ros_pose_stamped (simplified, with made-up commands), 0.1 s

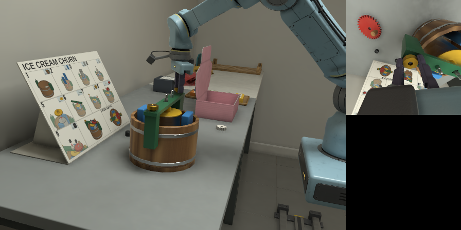R 597 16 192, 0 0 -100, -55 84 0, 27. Base. Camera 320 1040 407, 26 -92 -28, -95 -29 7
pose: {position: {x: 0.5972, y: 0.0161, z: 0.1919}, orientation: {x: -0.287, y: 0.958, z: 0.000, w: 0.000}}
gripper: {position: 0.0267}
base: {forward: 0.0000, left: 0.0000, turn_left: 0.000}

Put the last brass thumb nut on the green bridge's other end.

pose: {position: {x: 0.5966, y: 0.0168, z: 0.1919}, orientation: {x: -0.291, y: 0.957, z: 0.000, w: 0.000}}
gripper: {position: 0.0379}
base: {forward: 0.0000, left: 0.0002, turn_left: 0.000}
